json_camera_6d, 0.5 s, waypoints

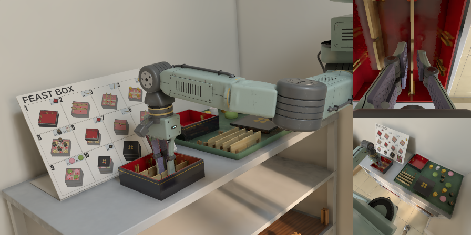R -25 133 1042, 10 95 28, 71 13 -69, 14. Base. Camera 458, -10 -96 -28
{"arm": {"position": [-0.025, 0.133, 1.042], "rotation": [0.699, -0.267, 0.663, 0.708, 0.133, -0.693], "gripper": 0.014}, "base": [0.000, 0.000, 0.000]}

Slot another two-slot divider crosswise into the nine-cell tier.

{"arm": {"position": [-0.002, 0.078, 1.060], "rotation": [0.700, -0.266, 0.663, 0.708, 0.132, -0.694], "gripper": 0.017}, "base": [0.000, 0.000, 0.000]}
